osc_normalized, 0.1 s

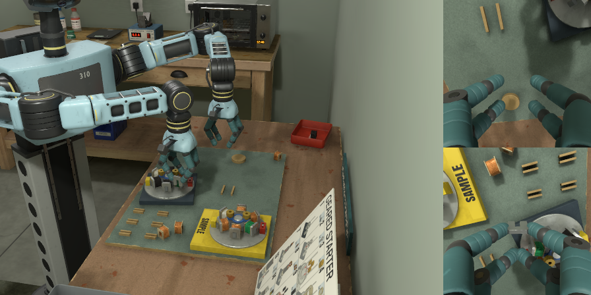R 482 68 120, -1 0 -100, -95 -30 1, 18, tips 19 -16 129, 19 18 130, -19 5 130, -19 -4 131. L 436 288 124, 1 1 -100, -93 -36 -1, 30, tips 18 23 131, 19 -23 131, -19 -23 131, -19 23 131. Base. Camera 1252 -618 733, -60 66 -46, 74 67 -1

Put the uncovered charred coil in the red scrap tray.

[0.048, -0.033, -0.003, -0.001, 0.001, -0.041, 0.94, 0.000, 0.000, 0.000, 0.000, 0.000, 0.000, 0.000, 0.000, 0.000, 0.000, 0.000, 0.000, -0.095, -0.155, -0.014, 0.004, -0.003, 0.090, 0.47, 0.000, 0.000, 0.000, 0.000, 0.000, 0.000, 0.000, 0.000, 0.000, 0.000, 0.000, 0.000, 0.000, 0.000, 0.000]
